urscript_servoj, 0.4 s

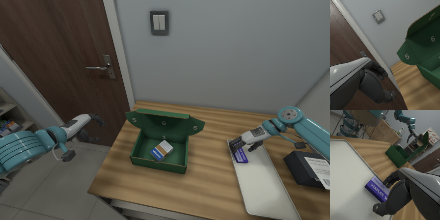R joints 38 56 -29 79 98 -85 -84, 454 -369 31, 0 1 -100, 2 100 1, 60, tips 15 10 124, 21 85 125, 4 85 125. L joints 21 68 -25 133 29 -47 56, 488 249 152, 33 -24 -91, -92 13 -37, 46, tips 15 -17 124, 21 -77 126, 4 -78 125. Torso joints 269. Base. Head -2 42. Camera 166 -3 550, 74 -3 -67, -4 -100 0
servoj([0.6717, 0.9777, -0.5077, 1.3845, 1.7063, -1.4749, -1.4729]) # right
rq_move(96) # right
set_thumb([0.015, 0.010, 0.124]) # right
set_index([0.021, 0.085, 0.125]) # right
set_middle([0.004, 0.085, 0.125]) # right
servoj([0.3697, 1.1831, -0.4392, 2.3240, 0.5035, -0.8238, 0.9747]) # left
rq_move(132) # left
set_thumb([0.015, -0.017, 0.124]) # left
set_index([0.021, -0.077, 0.126]) # left
set_middle([0.004, -0.078, 0.125]) # left
set_torso([0.269])
set_base([0.000, 0.000, 0.0000])
set_head([-0.0392, 0.7371])

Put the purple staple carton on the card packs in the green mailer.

servoj([0.6681, 0.9685, -0.5138, 1.3338, 1.6931, -1.4738, -1.5192]) # right
rq_move(100) # right
set_index([0.021, 0.083, 0.126]) # right
set_middle([0.004, 0.084, 0.125]) # right
servoj([0.3791, 1.1760, -0.4440, 2.3230, 0.5060, -0.8324, 0.9695]) # left
rq_move(133) # left
set_index([0.021, -0.078, 0.125]) # left
set_middle([0.005, -0.078, 0.125]) # left
set_base([0.000, 0.000, -0.0002])
